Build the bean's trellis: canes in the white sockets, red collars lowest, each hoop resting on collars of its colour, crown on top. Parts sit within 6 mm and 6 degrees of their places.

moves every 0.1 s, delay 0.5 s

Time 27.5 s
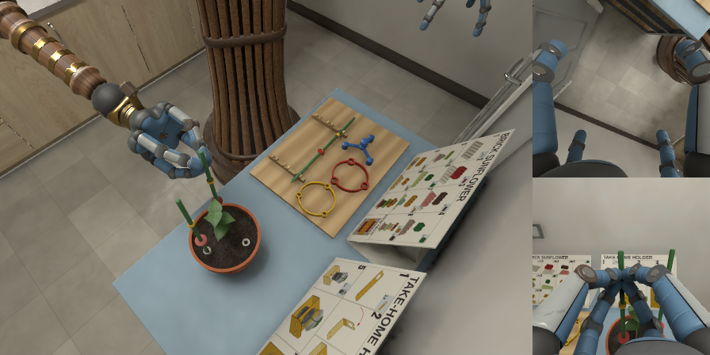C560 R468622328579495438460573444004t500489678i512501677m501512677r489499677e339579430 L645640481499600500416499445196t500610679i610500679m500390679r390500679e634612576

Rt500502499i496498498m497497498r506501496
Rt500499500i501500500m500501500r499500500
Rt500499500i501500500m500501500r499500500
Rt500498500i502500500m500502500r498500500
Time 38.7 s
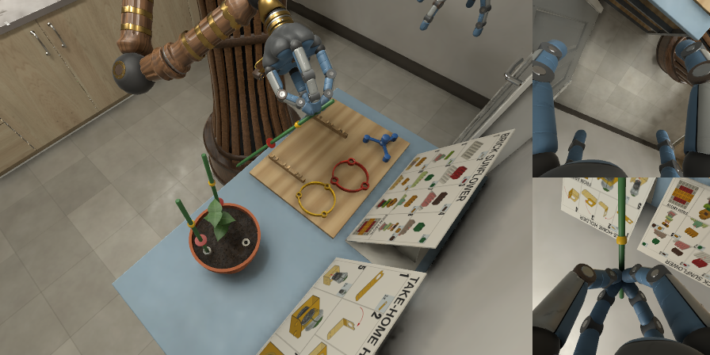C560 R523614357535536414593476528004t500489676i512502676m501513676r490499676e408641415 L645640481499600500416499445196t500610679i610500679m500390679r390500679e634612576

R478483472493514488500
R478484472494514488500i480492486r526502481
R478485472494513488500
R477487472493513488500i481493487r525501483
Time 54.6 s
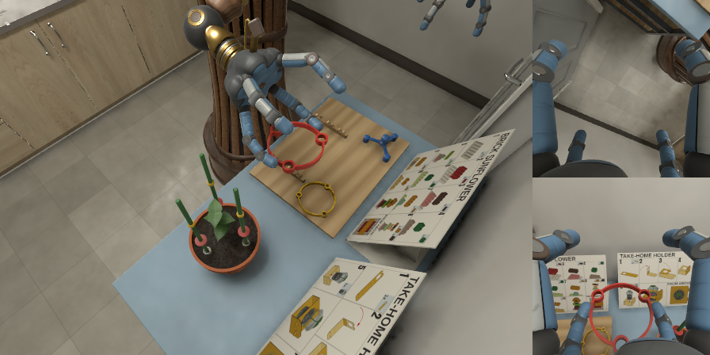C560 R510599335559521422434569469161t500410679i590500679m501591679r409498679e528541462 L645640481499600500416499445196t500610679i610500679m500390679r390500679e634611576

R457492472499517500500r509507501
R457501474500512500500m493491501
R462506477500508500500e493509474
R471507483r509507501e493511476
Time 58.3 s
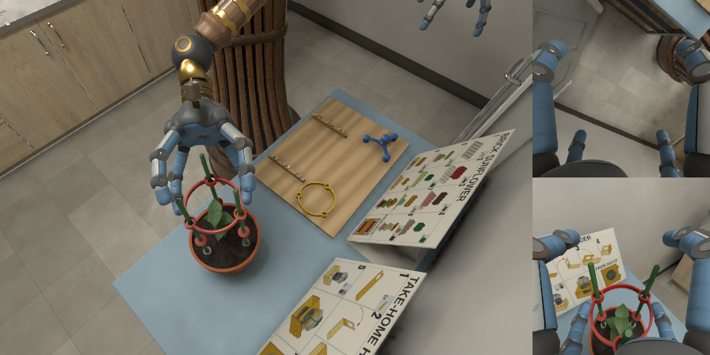C560 R475618309516530406423564507162t500410679i590500679m500591679r409500679e525559449 L645640481499600500416499445196t500610679i610500679m500390679r390500679e634611576

R496511504496500496500r516510501
R494521505495500496500e501528499
R494530504495500496500e499535498 Le501501498
R495536503496500497500e498538498
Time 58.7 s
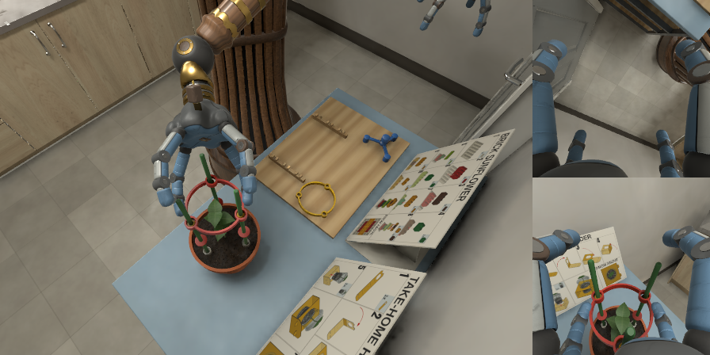C560 R475619309516530406423564507161t500410679i590500679m500591679r409500678e525560449 L645640481499600500416499445196t500610679i610500679m500390679r390500679e634611576

R498537502r517510501e497532498
R498530501e497525499
R498520501r517511501
R498510501
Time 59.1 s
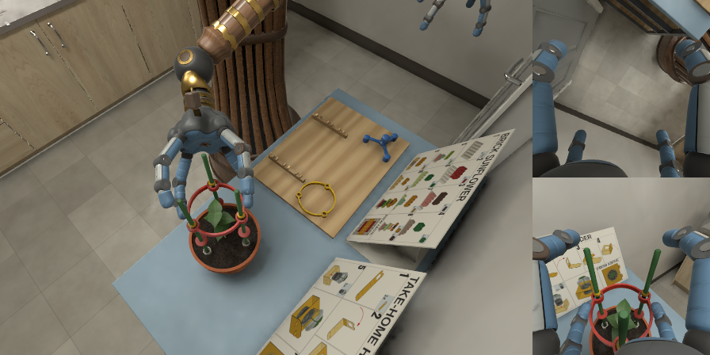C560 R474626310517524405427568504161t500410679i590500679m500590678r409500678e525571448 L645640481499600500416499445196t500610679i610500679m500390679r390500679e634612576

Rm489484501
R499500501
Rr518511501
hold
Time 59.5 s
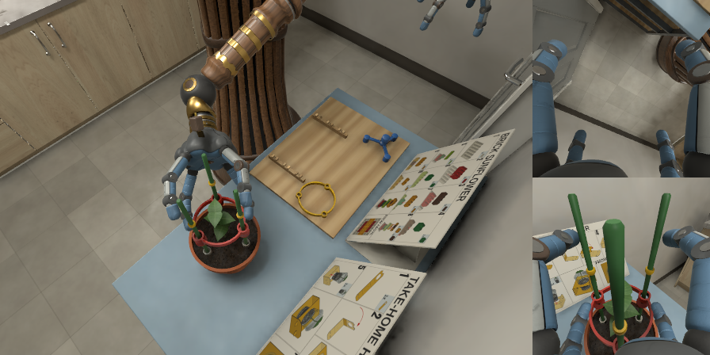C560 R473641310518521404428569502161t500410679i590500679m500591678r409500678e524583447 L645640481499600500416499445196t500610679i610500679m500390679r390500679e634612576

hold
R498498501t500496500i504500500m489489502r513511502
Rt500490500i510500500m489495503r507512503
R499497501t500485500i515500500m489503504r499512504
R499497501t500487500i516500500m489509503r493511504
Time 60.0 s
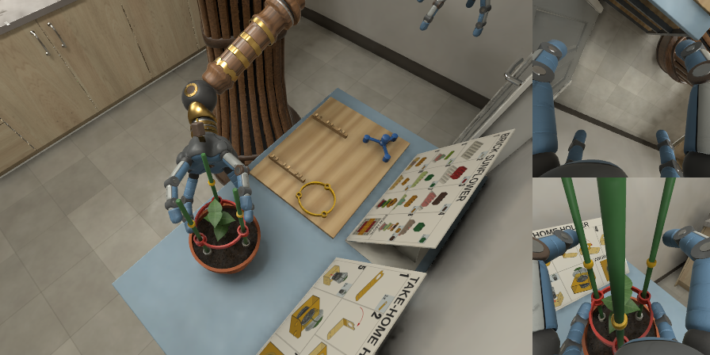C560 R473642310518521404428569502161t500410679i590500679m501591678r409499678e524584447 L645640481499600500416499445196t500610679i610500679m500390679r390500679e634612576

Rm490510501r490509502
Rt500494500m494509500r491506500
Rm495507499r493505499
Rt500498500m502505499r494497498
Rm508502498r496491498
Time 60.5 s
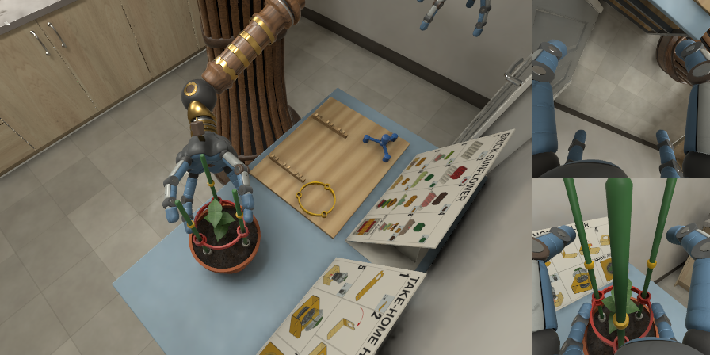C560 R473641310518521404428569502183t500395679i605500679m496598682r403505682e524583447 L645640481499600500416499445196t500610679i610500679m500390679r390500679e634612576

R498498507t500509500i494500500m510496498r503489498
R495499519t500513500i489500500m507490498r509493498
R495501533t500512500i488500500m504490499r510497499
R499504545t500508500i489500500m502490499r509499499e513501528
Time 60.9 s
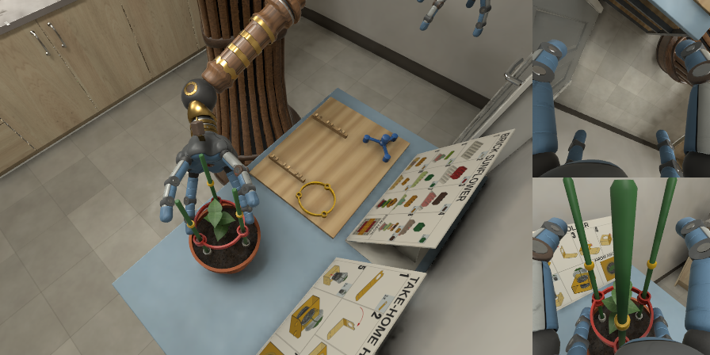C560 R473642310518521404428569502195t500390679i610500679m489609681r393512681e524583447 L645640481499600500416499445196t500610679i610500679m500390679r390500679e634612576

R503507545501504497500t500505500i488500500m501489500r510499499e515494533
R510510535504509493500t500504500i488500500m500489500r510500500
R514512524506513490500t500505500i488500500m500489500r511500500
R515512516506515489500t500507500i488500500m500489500r512500500
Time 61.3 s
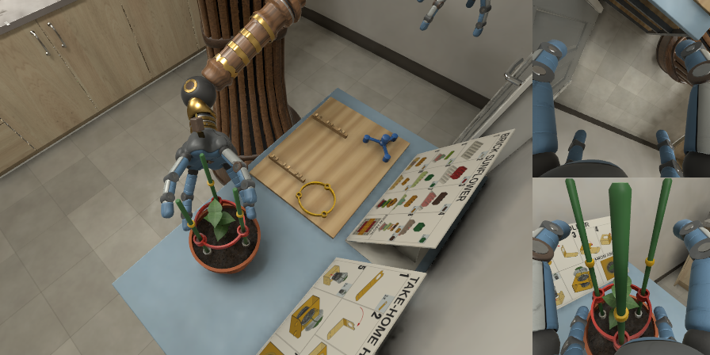C560 R472642318518522404428569502178t500402679i600500679m499600679r400501680e526584452 L645640481499600500416499445196t500610679i610500679m500390679r390500679e634612576

R515511512506515489500t500508500i490500500m500489500r511500500
R515511511507515489500t500508500i495500500m500496500r504500500
R515510510507515489500t500508500i497500500m500495500r504500500
R515510509507515490500t500508500r503500500
